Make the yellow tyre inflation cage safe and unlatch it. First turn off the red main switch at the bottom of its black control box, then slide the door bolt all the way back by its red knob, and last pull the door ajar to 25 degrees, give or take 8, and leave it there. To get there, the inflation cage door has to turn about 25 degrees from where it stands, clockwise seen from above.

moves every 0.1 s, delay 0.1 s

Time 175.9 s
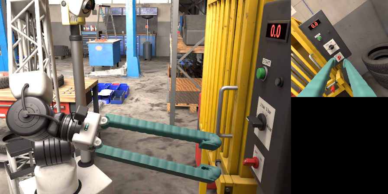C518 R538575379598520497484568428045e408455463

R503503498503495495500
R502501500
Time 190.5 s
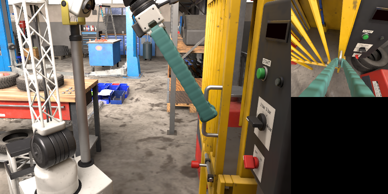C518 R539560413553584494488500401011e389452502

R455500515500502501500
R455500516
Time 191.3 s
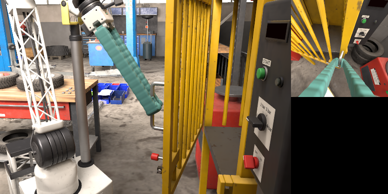C518 R503560426553584490483499401011e365459532

R462500524501501501500
R468500522
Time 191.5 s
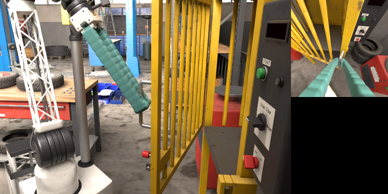C518 R494560431554584490482500402011e361462541

R475500519
R484500514501500501500
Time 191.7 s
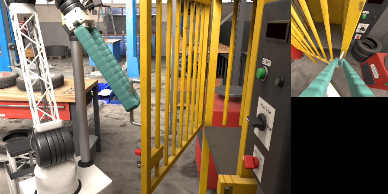C518 R488560435552584489481499402011e358465549

R491500510501501501515
R496500506
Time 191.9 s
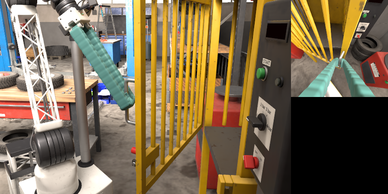C518 R484560437552585489481500402011e357467553

R500500504
hold
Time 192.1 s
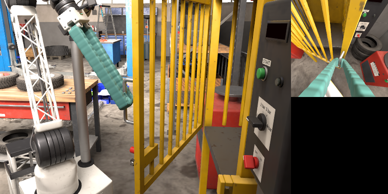C518 R484560437552585489480500402013e356467555

hold
hold
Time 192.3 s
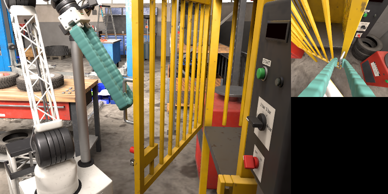C518 R484560438552585490481500402026e355467554

R500500500
hold
hold
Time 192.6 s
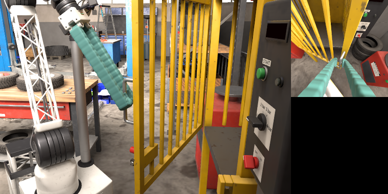C518 R484560438552585490481500402026e356467554

hold
hold
R499500498
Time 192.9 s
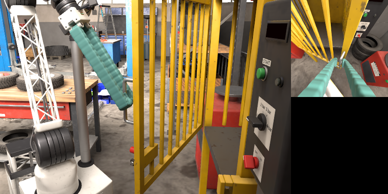C518 R484560438552585490480500402026e356467554

hold
hold
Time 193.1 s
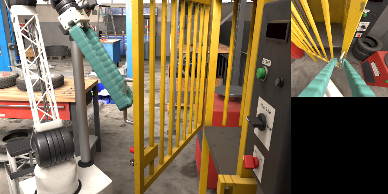C518 R484560438552585490481500402026e356467554

hold
R495498500500500500534
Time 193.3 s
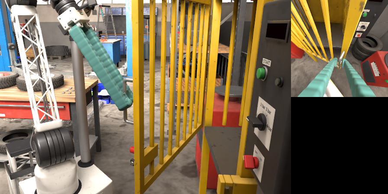C518 R484560437552585490481500402026e356467554

R489494501
R480488504
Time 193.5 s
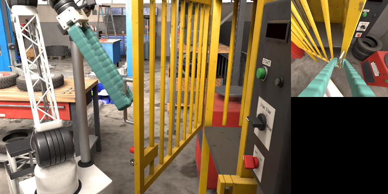C518 R483559437552585490481500402026e357467555

R473483505
R471478505
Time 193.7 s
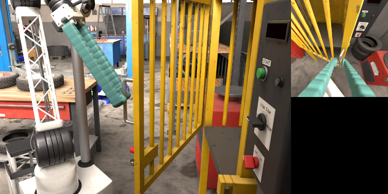C518 R478556439553584490481500402027e359469560

R473475504
R474473504
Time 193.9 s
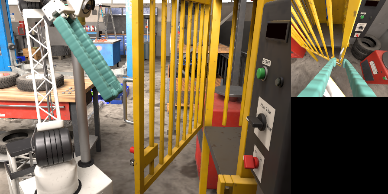C518 R472552440553584490481500402043e364471567

R476469504
R480471503
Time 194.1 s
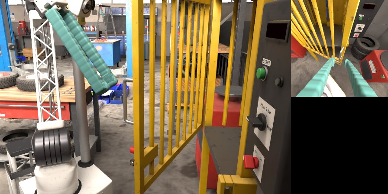C518 R467546441553584490481500402060e370472572

R486478502
R492486500
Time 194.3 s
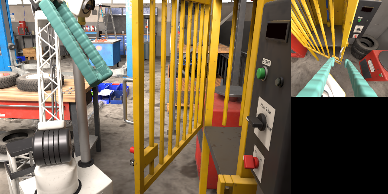C518 R463540442553584489480500402060e377473576

hold
R499498500
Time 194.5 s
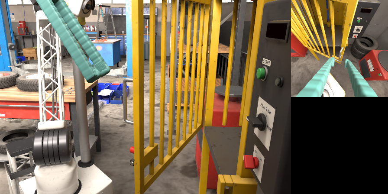C518 R462537442552585489480500402060e379473576

hold
R500500500
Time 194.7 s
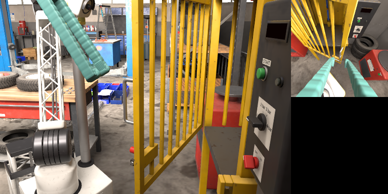C518 R462537442552585490481500402060e378472575

hold
hold
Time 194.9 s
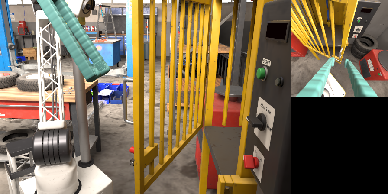C518 R462537442552585490481500402060e378472575

hold
hold
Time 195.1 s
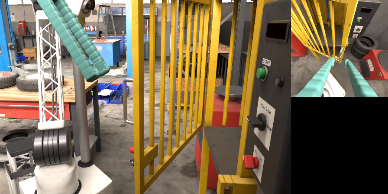C518 R462537442552585490481500402060e378472575

hold
hold
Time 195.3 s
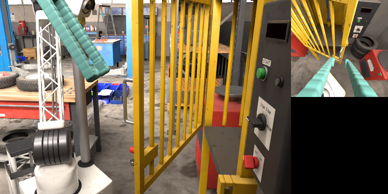C518 R462537442552585490481500402060e378472575

hold
hold
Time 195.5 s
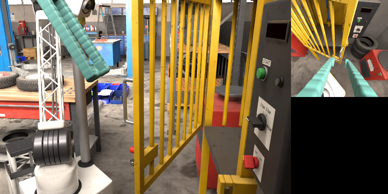C518 R462537442552585490481500402060e378472575

done
